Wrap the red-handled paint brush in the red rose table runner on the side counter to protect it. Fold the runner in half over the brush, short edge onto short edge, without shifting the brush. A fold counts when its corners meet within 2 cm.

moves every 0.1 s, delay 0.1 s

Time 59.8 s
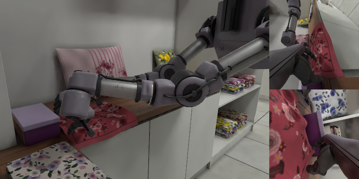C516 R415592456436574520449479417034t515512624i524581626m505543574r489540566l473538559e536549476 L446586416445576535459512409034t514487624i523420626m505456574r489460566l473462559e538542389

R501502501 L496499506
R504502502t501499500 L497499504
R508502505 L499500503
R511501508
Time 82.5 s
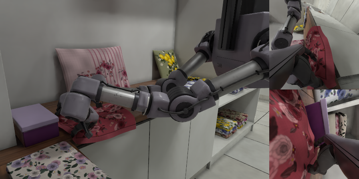C516 R419594461450576542427489433032t513516624i524583626m505543574r489540566l473538560e538565470 L448594425448576539446507416040t515496624i523426626m505456574r489460566l473462559e537557395

R506501504497496504500t501502501i499495500 L503501503i499505500
R505502503497497503500t501502501i499495500 L503501502i499505500
R504502503t501502501i499495500 L503501502i499505500
R503503503t501503500i499495500 L502501503500501500500i499505500
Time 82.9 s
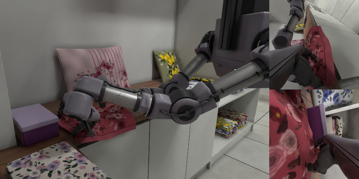C516 R420594462444575536431483429026t514519624i523578626m505543574r489540566l473538560e542569471 L450594426448576539447506416038t515497624i522431626m505456574r489460566l473462559e538559396

R503503503t501503500i499495500 L502502503i499506500
R503503504t501504500i499495500 L503502503i499506500
R503503504i499494500 L503502503501500499500i499507499
R503503503t501503500i499495500 L503502503501501499500i499507499
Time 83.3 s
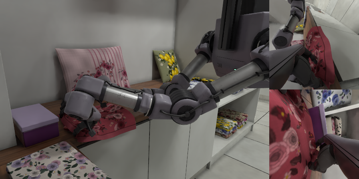C516 R421594463444575535432482429019t514524624i523573626m505543574r489540566l473538560e543571472 L450594427448576539446506416036t514497624i522436626m505456574r489460566l473462559e539559397

R503503503t501502500i500495500 L502502502501502499500i500506499
R503503503t501502501i500494500 L502501502502502499500i499506500
R503503503500499500500t501502501i500494500 L502502502504503498500i499506500
R504503503t500502501i499494500 L502502503505505497500i499505500
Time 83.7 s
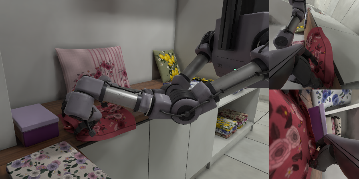C516 R422594464444575535432482429011t514529624i522567626m505543574r489540566l473538560e543572472 L451594428450576542444509417033t514498624i521442626m505456574r489460566l473462559e538559397

R503503503t500503500i499494500 L501501502505505496500i499507499
R503502503t501504500i500493499 L501502502505504497500i499507499
R502502502t501504500i499493499 L502502501504503498500i499506499
Rt501504500i499493499 Lt503496500
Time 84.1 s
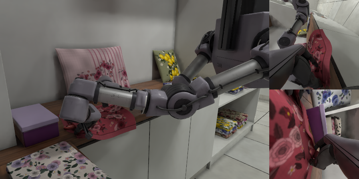C516 R423594464443575535432482429004t514533624i522561626m505543574r489540566l473538560e544573472 L451594429456575549440516422030t512498624i521449626m505456574r489460566l473462559e535553394

Rt501505500 Lt503488500i499506497m500500499r500500499l500500499
Rt501506500i500498499 Lt503481500i499512495m500500497r500500497l500500497
Rt501507499 Lt504476499i499516492
Rt501508499 Lt504480498i499514493m500500497r500500497
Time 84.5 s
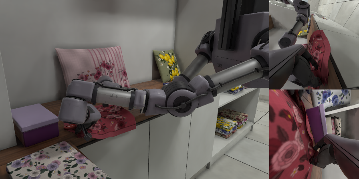C516 R423594465443575535432482429002t514535625i521559626m505543574r489540566l473538560e544573472 L451594429456574551439517423018t513490624i520457623m505456573r489460565l473462558e534551394

Rt501508499 Lt503482497m500500497r500500497l500500498
Rt501508499 Lt503485497m500500497r500500497l500500498
Rt501507498i499493498 Lm500500497r500500497l500500498
Rt502512495i499486495m500500498r500500498l500500498 Lt503484497m500500497r500500497l500499498
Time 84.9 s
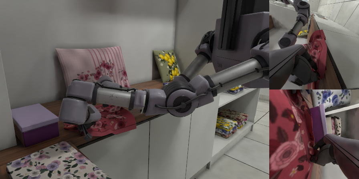C516 R423594465443575535432482429000t514540625i522561626m505543574r489540566l473538560e544573473 L452594429457574551439517423003t514478624i519465619m505456569r489460561l473462555e534551394

Rt503517493i498480492m500500497r500500497 Lm500500497l500499498
Rt503514494i499484493m500500497l500500497 Lt503484496m500500497r500499497l500499498
R501500501t502511496i499487495m500500497r500500497 Lt503483496m500500497l500499498
R501499501t502510496i499488495m500500497r500500497l500500498 Lt503484497l500499498
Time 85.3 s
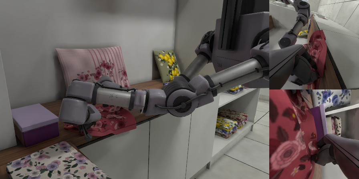C516 R423594465443575535432482429000t514544623i521557625m505543571r489540563l473538557e544573473 L452594429457574551439518423002t514477624i520463620m505456566r488459558l473461553e534551394

R501498500t502507498i499491497m500500497l500500498 Lt502490499i500502499m500499498r500499499
R500497500t502504499i500494499m500500497r500500497l500500498 Ll500499499
R500496500m500500497l500500498 Lt502489498i499504498r500499499
R500496500r500501498l500501498 Lt503487497i500506497r500499499
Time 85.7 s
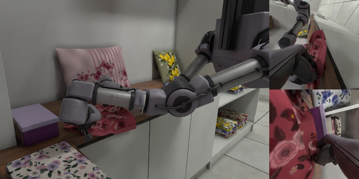C516 R423594465444575535432482428000t514543624i521557625m505543568r489540560l473538555e544573472 L452594429457574551439518423003t514477624i520462621m505455563r488458556l472460551e534551394

R500496500t502506498i500494498m500501498 Li500507496
R500495500r500502499 Lt502491498i500503499
R500494500i500494498l500501499 Lt502489497i499504497
R500495500t502507498 Lt502487497i499506496
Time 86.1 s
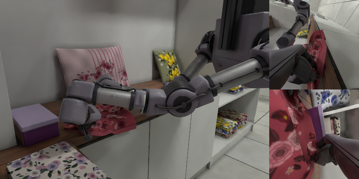C516 R423592465443575535432482428000t514543624i521556626m505544565r488541558l473539553e544572472 L452594429457574551439518423003t514476624i520462621m505455563r488457555l472460551e534551394

R500496500i500493498 Lt503490498i500503498
R501498500 Lt502495499i500501500
R501499500 Li500501500
Rt502508497r500500499
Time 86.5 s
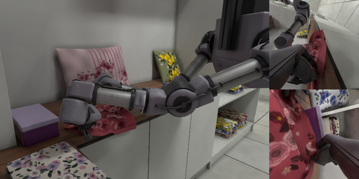C516 R423590465443575535432482428000t514542624i521556626m505544565r488542558l472539552e544572472 L452594429457574551439518423002t514476624i520461621m505455563r488457555l472460551e534551394

Ri500492497m500500499
Rt502509497
Rl500501499 L500499501
Ri499492497 L500498501
Rm500501499r500501499 L500496500
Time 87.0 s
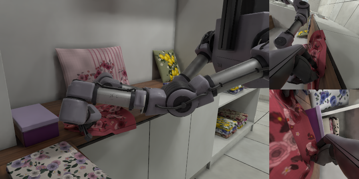C516 R423590465443575535432482428000t514542624i521556626m505544564r488542557l472540552e544572472 L452594429457574551439518423003t514475624i520461621m505455563r488457555l472460551e534551394

L500495500
Rt502510497i499491496 L500495500
L500494500
L500492500
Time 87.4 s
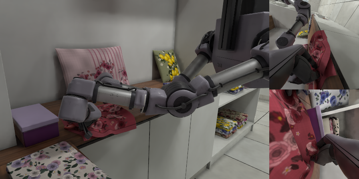C516 R423590465443575535432482428000t514543624i521556626m505545563r488543556l472540551e544572472 L452592429457574551439518423002t514475624i520461621m505455563r488457555l472460551e534552394

L500492500
Ri499489496 L500494500
hold
hold
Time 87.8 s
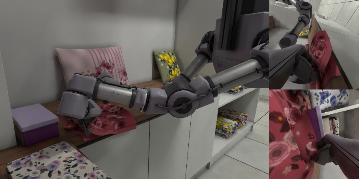C516 R423590465443575535432482428000t514543624i521557626m505545563r488543556l472540551e544572472 L452589429457574551439518423002t514475624i520460621m505455563r488457555l472460551e534552394

Rt502510496
hold
R499499500 L501499500
R498494501t502510497 L504494501
R498489503 L508490502
R496486504 L512487502
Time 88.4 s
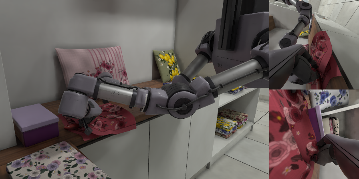C516 R423589465444575535432482428000t514543624i521556625m505545563r488543556l472540551e543572472 L453588429457574551439518423003t514475624i520460621m505455563r488457555l472460551e535554394

R495486505 L515487501
R495486505 L516488501
R496489504 L514491500t502493499i500504498
R497493503 L508495500
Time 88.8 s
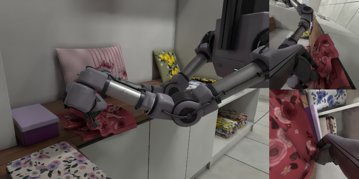C516 R421584467444575535432482428000t514543624i521557626m505545563r488543556l472540551e541570473 L458583430457574551439517423003t514475624i520460622m505455563r488457555l472460551e540561396

Lt502495499i500503498
L500500500t501497500i500503499
Lt501495499i499504498
Lt501493499i499507497
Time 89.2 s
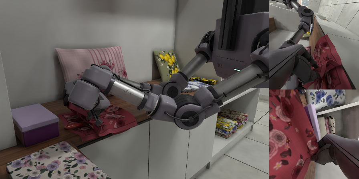C516 R421582467444575535432482428000t514543624i521555625m505545563r488543556l472540551e540569473 L460582430457574551439518423002t514474624i520459622m505455563r488457555l472460551e541563396

R500496500e500496500 L500495499t501497499i500504498e500495500
R500488500e500488500 L500487499e500487500
R499479500e500480500 L500479499e500480500
R499476500e500477500 L500477500e500478500
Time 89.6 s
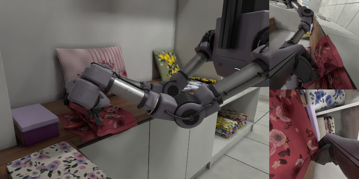C516 R421580467444575535432482428000t514543624i521555625m505545563r488543556l472540551e540567473 L460579430457574551439518423002t514475624i520460621m505455563r488457555l472460551e541561396

R500479501e500478500 L500479500e500478500
R500485501e500483500 L500484500t502494499e500483500
Lt502495499
hold
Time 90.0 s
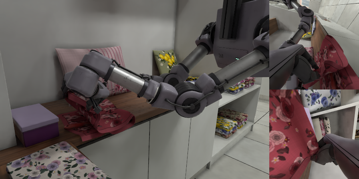C516 R421571467443575535432482428000t514543624i521555625m505545563r488543556l472540551e540558473 L460571430457574551439518423003t514476624i520461621m505455563r488457555l472460551e541552396

R500500500
Lt502493499i500504498
Lt502491498i500505497
Li500506497
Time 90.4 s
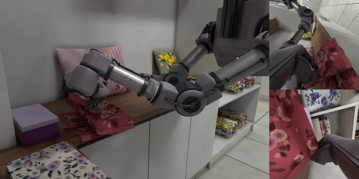C516 R421571467444575535432482428000t514543624i521555625m505545563r488543556l472540551e540558473 L460571430457574551439518423003t514476624i520461621m505455563r488457555l472460551e541552396

Lt502494499i500503499
Lt501496500i500501500 B498499500
Lt502494499i500503498 B494495500
Lt501496500i500502499 B488490500
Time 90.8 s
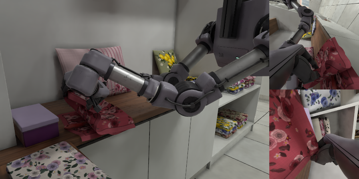C516 R421571467443575535432482428000t514543624i521555625m505545563r488543556l472540551e540558473 L460570430457574551439518423002t514475624i520460622m505455563r488457555l472460551e541552396

Lt501496499 B481484500
B474478500
B468473500
B462468500
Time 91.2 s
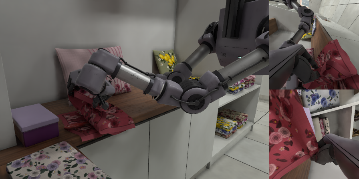C516 R427571474444575535432482428000t514543624i521555625m505545563r488543556l472540551e547558480 L466570436457574551439518423002t514475624i520460621m505455563r488457555l472460551e547552403

B457465500
B453461500
B450458500
B446455500
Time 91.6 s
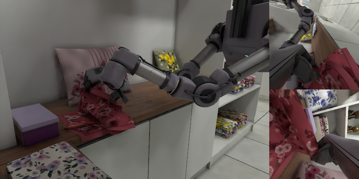C516 R443571490444575535432482428000t514543624i521555625m505545563r488543556l472540551e562558496 L482570452457574551439518423003t514475624i520460621m505455563r488457555l472460551e563552418

B444454500
B442452500
B443452500
B443453500
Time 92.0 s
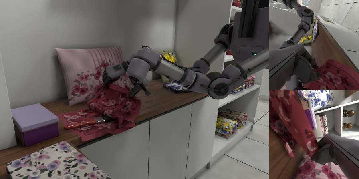C516 R464571511444575535432482428000t514543624i521555625m505545563r488543556l472540551e583558517 L503570474457574551439518423003t514475624i520460621m505455563r488457555l472460551e583552440

B444454500
B445455500
B448457500
B452460500
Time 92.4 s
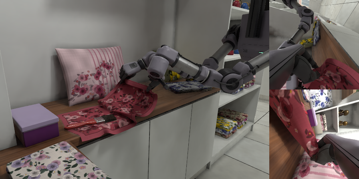C516 R484571533444575535432482428000t514543624i521555625m505545563r488543556l472540551e604558539 L524570495457574551439518423003t514475624i520460621m505455563r488457555l472460551e604552461

B457464500
B461468500
B467472500
B473477500
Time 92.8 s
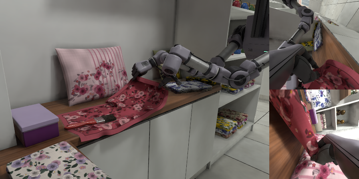C516 R501571550443575535432482428000t514543624i521555625m505545563r488543556l472540551e620558556 L540570513457574551439518423002t514475624i520460621m505455563r488457555l472460551e621552478

B480483500
B486488500
B492494500
hold
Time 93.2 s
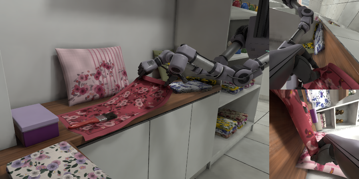C516 R509571559443575535432482428000t514543624i521555625m505545563r488543556l472540551e628558564 L549570521457574551439518423003t514475624i520460621m505455563r488457555l472460551e629552487

hold
hold
hold
hold
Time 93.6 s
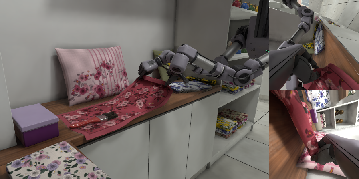C516 R510571558443575535432482428000t514543624i521555625m505545563r488543556l472540551e629558565 L549570521457574551439518423003t514475624i520460621m505455563r488457555l472460551e630552487

hold
hold
hold
hold
